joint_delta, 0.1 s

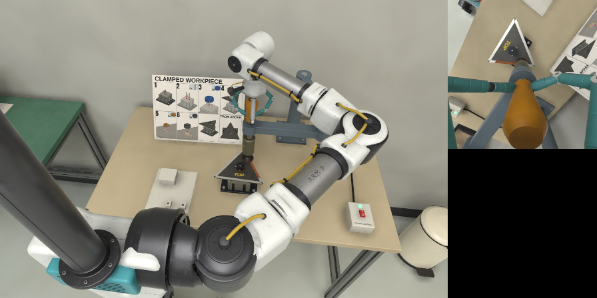R joints 95 47 -86 103 94 -95 52, 592 -224 298, 2 1 -100, 100 6 2, 25, tips 0 -17 164, 18 11 164, -16 10 164. Torso joints 486. Base. Camera -167 -232 1016, 65 9 -75, 13 -99 -1

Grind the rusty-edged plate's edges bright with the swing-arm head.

R492530498537500499457485t500521487i471483482m528485484 B500500500
